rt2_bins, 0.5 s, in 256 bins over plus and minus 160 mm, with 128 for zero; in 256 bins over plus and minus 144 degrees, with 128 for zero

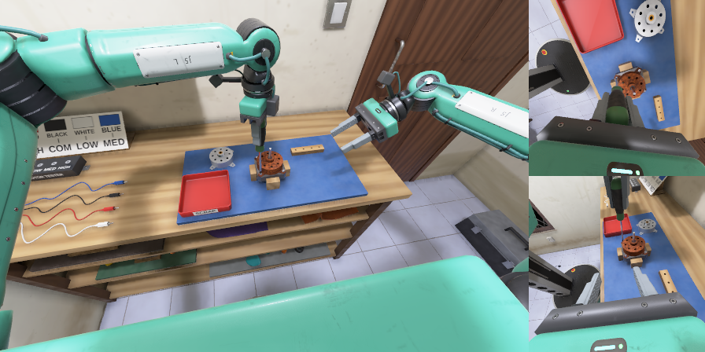R 506 -294 202, 0 82 -58, 100 0 1, 60. L 538 -74 221, -1 0 -100, 88 -48 -1, 29. Base. Head -10 50. Camera 130 -15 548, 63 -11 -77, -17 -98 0

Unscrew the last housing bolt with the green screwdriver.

0 128 128 128 128 128 128 115 128 128 141 128 128 129 255 128 128 128 128 128
